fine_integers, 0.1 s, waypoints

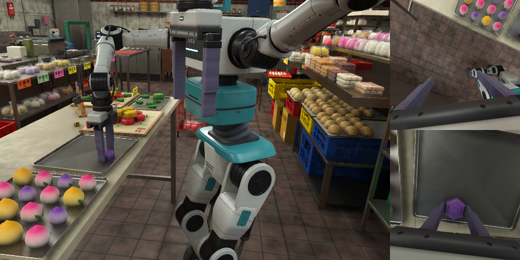R 435 -83 20, 0 0 -100, -57 -82 0, 59. L 325 407 323, 0 0 -100, 0 -100 0, 128. Base. Camera 562 933 467, -40 -85 -34, -91 41 2
43535,-8305,1990,29973,-9320,2,5921,32541,40746,32305,-31413,-26,-20,12800,0,0,0

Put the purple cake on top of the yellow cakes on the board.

43527,-8302,2012,29934,-9455,6,5321,32664,40645,32318,-31412,-27,-20,12800,1,-2,2
